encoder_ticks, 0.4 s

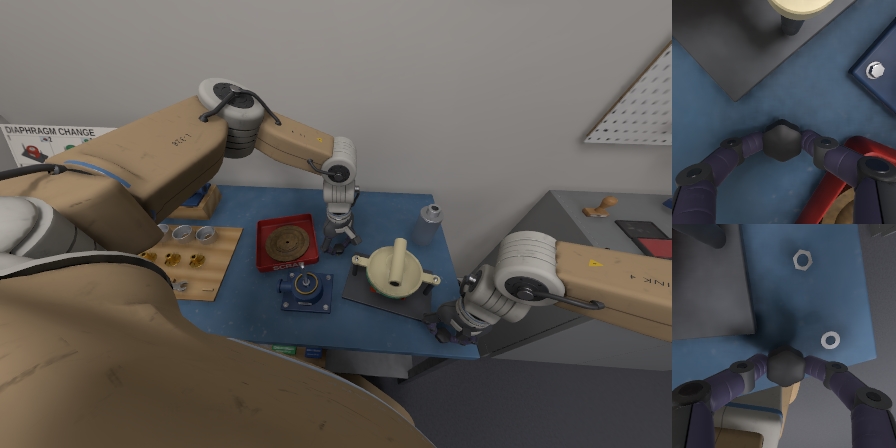R joints 88 3 -115 92 -65 -4 -99, 343 -91 31, 0 0 -100, 13 -99 0, 25, tips 0 -20 145, 0 22 146. L joints 90 24 -117 84 -62 1 129, 418 241 32, 0 0 -100, -93 36 0, 25, tips 0 20 145, 0 -22 146. Torso joints 500. Base. Head 32 50. Camera 88 42 605, 54 34 -77, 53 -85 0
3049,2085,739,3091,1312,2001,918,25,0,-20,145,0,22,146,3067,2323,712,3006,1345,2059,3519,25,0,20,145,0,-22,146,500,0,0,2048,2412,2615

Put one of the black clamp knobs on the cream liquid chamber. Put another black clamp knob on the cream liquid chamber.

3063,2087,746,3103,1304,2011,915,11,0,15,124,0,-29,111,3083,2330,721,3025,1329,2064,3528,11,0,-17,123,0,30,109,500,0,0,2048,2412,2615
